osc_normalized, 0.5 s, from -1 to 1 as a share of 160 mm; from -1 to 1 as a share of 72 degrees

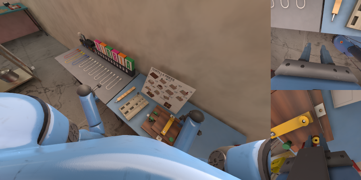R 306 -317 122, 0 -1 -100, 73 -68 1, 25. L 381 382 198, 21 11 -97, -58 -79 -22, 34. Base. Camera 98 11 870, 53 8 -84, 16 -99 0

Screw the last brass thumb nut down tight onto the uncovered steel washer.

[-0.324, 0.644, 0.176, -0.003, -0.016, 0.123, 1.00, 0.000, 0.000, 0.000, 0.000, 0.000, 0.000, 0.27, 0.000, 0.000, 0.000]
